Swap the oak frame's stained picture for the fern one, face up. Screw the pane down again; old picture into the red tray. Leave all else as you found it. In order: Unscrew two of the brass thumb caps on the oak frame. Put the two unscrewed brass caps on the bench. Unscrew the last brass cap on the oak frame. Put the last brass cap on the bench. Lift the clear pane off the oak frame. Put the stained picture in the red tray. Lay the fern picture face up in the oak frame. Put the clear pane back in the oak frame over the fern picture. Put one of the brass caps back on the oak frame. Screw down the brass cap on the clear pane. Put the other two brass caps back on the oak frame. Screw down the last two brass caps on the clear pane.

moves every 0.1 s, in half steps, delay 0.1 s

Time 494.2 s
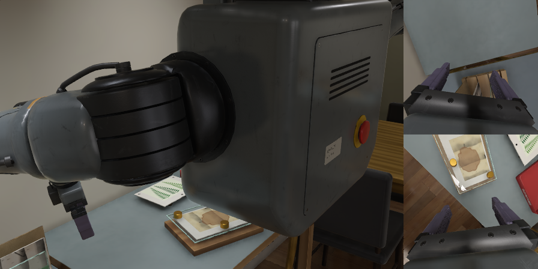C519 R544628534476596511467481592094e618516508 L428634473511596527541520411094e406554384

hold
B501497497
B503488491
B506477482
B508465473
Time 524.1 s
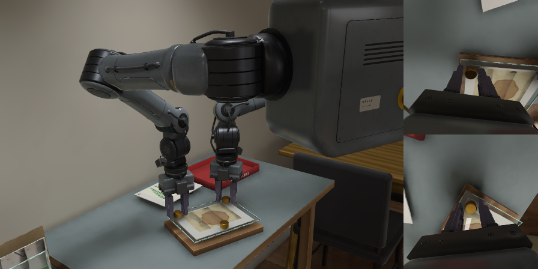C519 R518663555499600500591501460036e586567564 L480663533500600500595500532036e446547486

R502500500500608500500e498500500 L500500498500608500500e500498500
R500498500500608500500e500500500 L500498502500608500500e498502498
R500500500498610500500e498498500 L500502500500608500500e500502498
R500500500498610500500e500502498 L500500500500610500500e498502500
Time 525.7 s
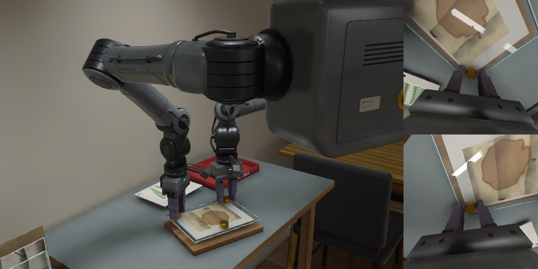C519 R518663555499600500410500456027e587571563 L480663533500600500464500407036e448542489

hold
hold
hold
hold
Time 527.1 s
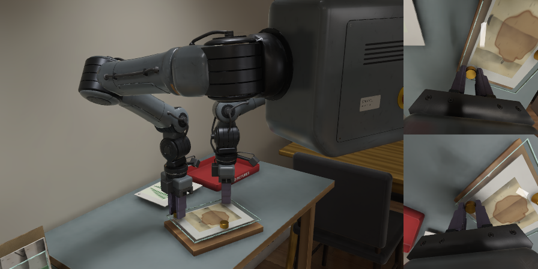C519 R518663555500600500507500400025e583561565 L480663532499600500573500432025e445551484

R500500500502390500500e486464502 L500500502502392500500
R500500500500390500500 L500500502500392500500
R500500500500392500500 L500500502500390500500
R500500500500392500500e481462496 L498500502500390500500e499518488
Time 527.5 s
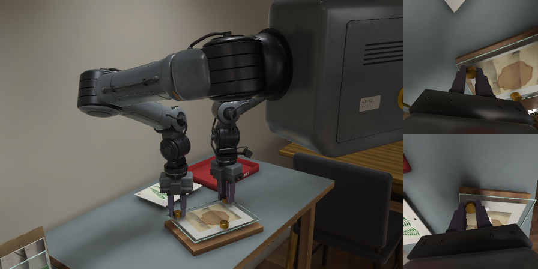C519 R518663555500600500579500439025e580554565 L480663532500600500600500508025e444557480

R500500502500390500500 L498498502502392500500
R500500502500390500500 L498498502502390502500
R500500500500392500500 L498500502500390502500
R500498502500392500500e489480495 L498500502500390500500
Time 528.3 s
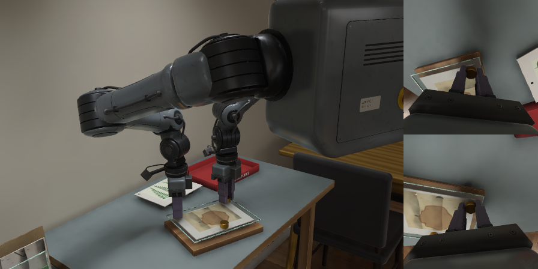C519 R518663555500600500553500585025e574545563 L480663533500600500482500598025e444567475

R498498500500390500500e502498500 L498500500500390500500
R500500500500390500500e502500502 L498500500500392500500e500498500
R500500500500392500500e502500502 L498500500500392500500e500498502
R498500500500390500500e500500500 L500500500500390500500e500498502
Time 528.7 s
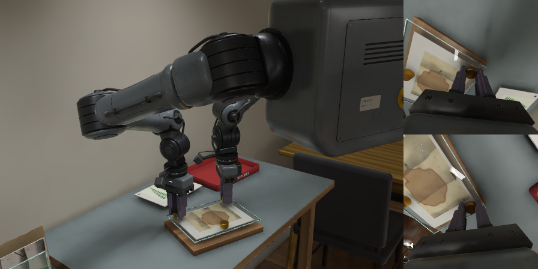C519 R518663555500600500473500596025e574544563 L480663533500600500415500552025e445567475

R500500500500390500500e498496500 L500500500500390500500e500498500
R500500500500390500500e498492498 L500500500500390500500
R500498500500390500500 L500500500500390500500
R500498500500398500500 L500498500500400500500
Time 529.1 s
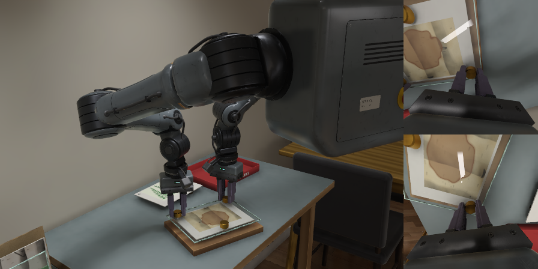C519 R518663555500600500410499545025e574544563 L480663533500600500404500472025e445568474

R500494500500438500500 L500494500500438500500
R500492500500480500500 L500492500500478500500
R500494500 L500494500
hold
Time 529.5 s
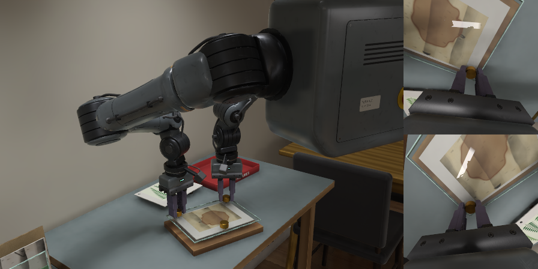C519 R518662555499600500400499497025e571539561 L480662533500600500429500430025e445571473

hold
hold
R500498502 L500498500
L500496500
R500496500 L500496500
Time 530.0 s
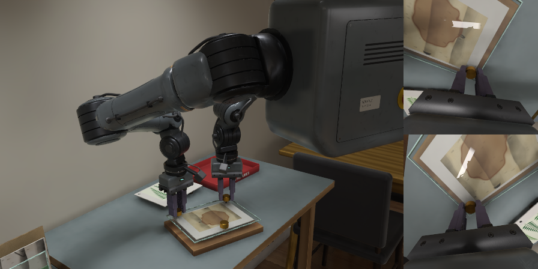C519 R518661555499600500400499498025e571539561 L480661533500600500429500430025e445570473

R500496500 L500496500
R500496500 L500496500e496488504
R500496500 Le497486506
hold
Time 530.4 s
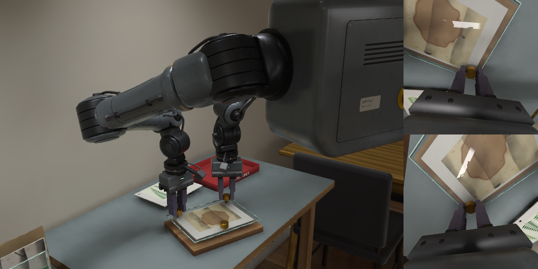C519 R518661555499600500400499498025e571538562 L480660533500600500429500430026e445569473

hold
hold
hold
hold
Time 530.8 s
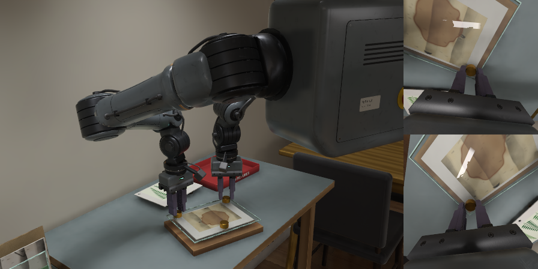C519 R518660555499600500400499498024e571538562 L480660533500600500429500430025e444568474

hold
hold
R500500500500500498512 L500500498500500500511
hold
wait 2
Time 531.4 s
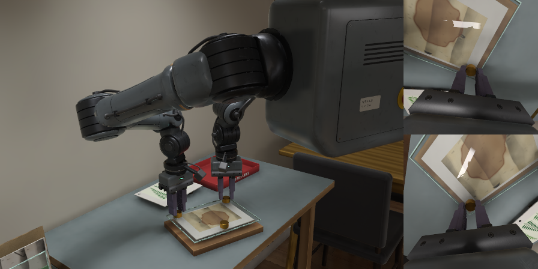C519 R518660555500600500400500498024e571538561 L480660533500600500429500430025e444568474

hold
hold
R500500500500504500500 L500500500500504500500
R500502500500512500500 L500502500500514500500
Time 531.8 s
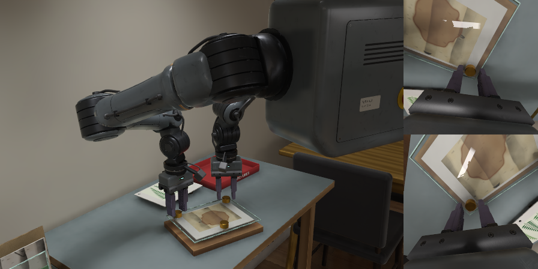C519 R518660555500600500400500498036e571538561 L480660532500600500429500430036e444568474

R500504500500528500500 L500504500500528500500
R500508500500546500500 L500506500500546500500
R500510498500556500500 L500508500500556500500
R500508498500558500500 L500508500500558500500e499488508
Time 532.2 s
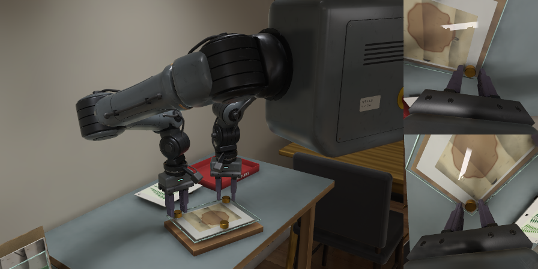C519 R518661555500600500402500519036e572541562 L480661532500600500415500447036e444568474

R500506500500550502500 L500506500500550500500
R500504502500536502500 L500504502500534500500
R500504500500520500464 L500504500500520500464
hold
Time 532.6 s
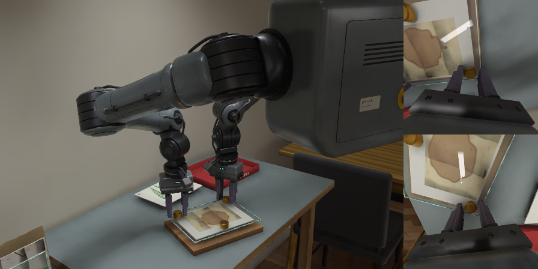C519 R518663555499600500415500553036e575545564 L480663532500600500402500481036e444566475

hold
hold
R500500500500500500500
hold
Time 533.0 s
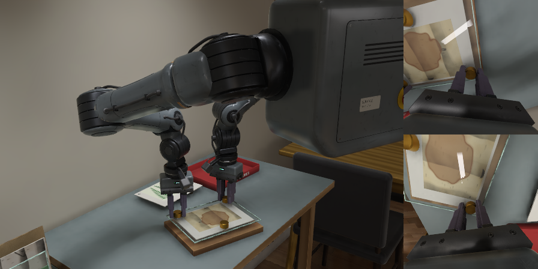C519 R518663555500600500417500556025e575546563 L480663532500600500401500485025e444566475

hold
hold
R500500500500462500500 L498500500500466500500
R500500500500426500500 L498500500500432500500
R500500498500412500500 L498500500500420500500
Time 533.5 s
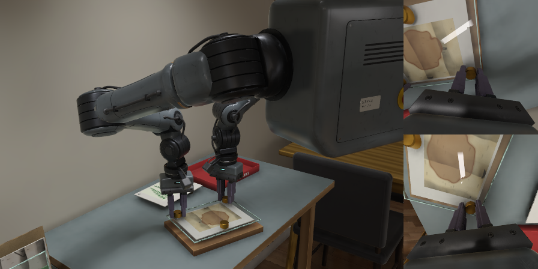C519 R518663555500600500412500547025e574545563 L480663532500600500403500475025e444567475

R500498498500416500500 L498498500500424500500
R500494500500448500500 L498494498500454500500e500500498
R500488500 L498488500500482500500
hold
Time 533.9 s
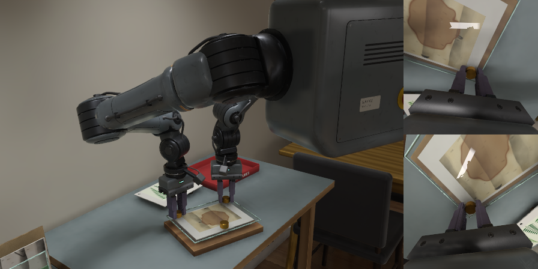C519 R518663555499600500400499495025e571539561 L480663532500600500426500432025e445569473

R500494502500498498500
hold
hold
hold
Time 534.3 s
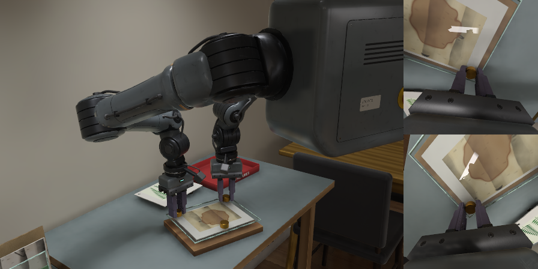C519 R518661555500600500400500492025e570538561 L480662532500600500428500431025e445569473

R500500500
L500500500500500500511
L502504500
L502506500
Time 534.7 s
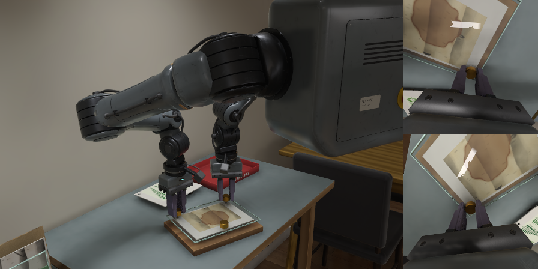C519 R518661555500600500400500492025e570538561 L480662532500600500428500431025e444569474

L500506500
L500506498500526500500
L500504498500570500500
L500500500500600500500
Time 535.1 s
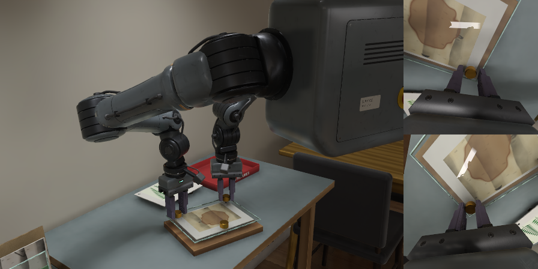C519 R518661555500600500400500492025e570538561 L480663532500600500423500437036e445569474

L500498502500608500500e495476513
L500500500500608500500
L500500500500610500500
L500500500500610500500
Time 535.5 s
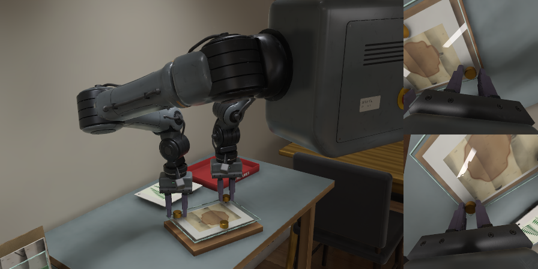C519 R518662555500600500400500492025e570538561 L480663532500600500401500510036e444565476

L502500502500610500500e497474510
L500498500500610500500
L500498500500608500500
L500500500500608500500e499474512
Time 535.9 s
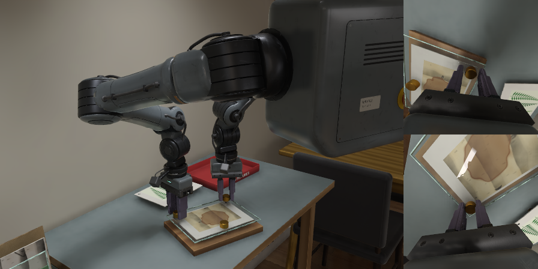C519 R518661555500600500400500492025e570538561 L480663532500600500441500581036e444560478

L500500500500610500500
L498500500500610500500
L500500500500608500500e504474516
L500500500500608500500
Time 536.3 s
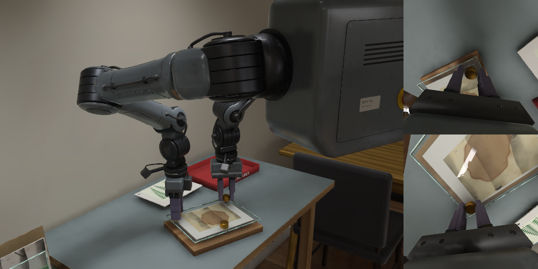C519 R518661555500600500400500492025e570538561 L480663532500600500521500598036e444555481

L500500500500610500500
L500500500500610500500
L502500500500610500500e508468519
L500500502500608500500e505480511
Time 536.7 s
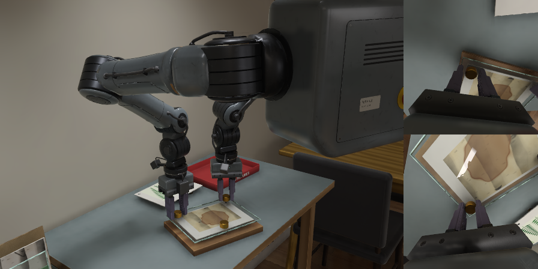C519 R518661555500600500400500492025e570538561 L480663532500600500586500550036e445549485

L500498500500608500500e500490502
L500500498500608500500e498502496
L500500500500610500500
L500500500500610500500e500498500
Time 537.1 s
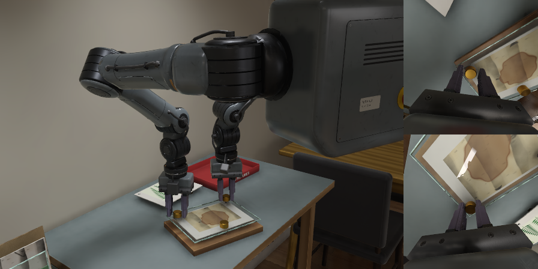C519 R518662555500600500400500492025e570538561 L480663532500600500595500470036e446547486

L500500502500610500500e500500500
L498502500500608500500e500502500
L500500502500608500500e500502500
L500498500500610500500e500500500
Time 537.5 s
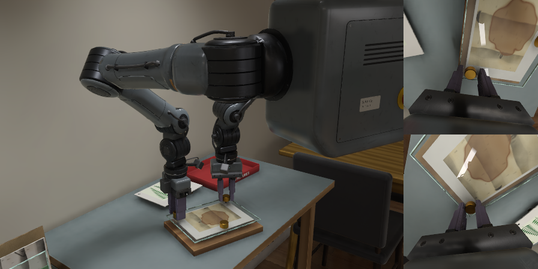C519 R518662555500600500400500492025e570538561 L480663532500600500542500409036e446546487

L500500500500610500500
L500500500500584500500
L500500500500540500500
hold
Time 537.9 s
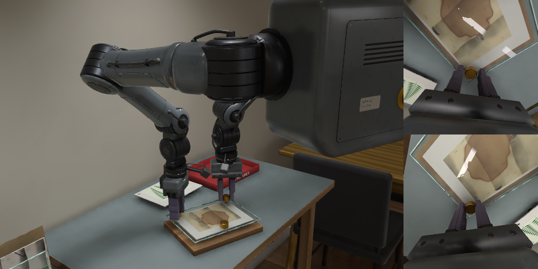C519 R518661555500600500400500492025e570538561 L480663532500600500468500405036e447544488

hold
L500500500498500500464
hold
hold
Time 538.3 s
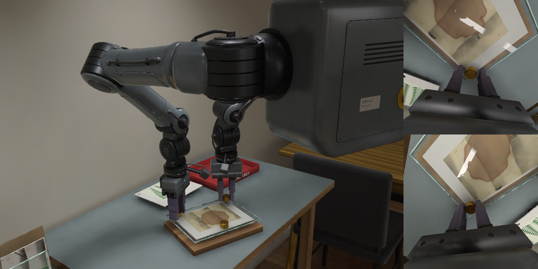C519 R518661555500600500400500492025e570538561 L480663532500600500463500407036e447544488

hold
hold
hold
hold
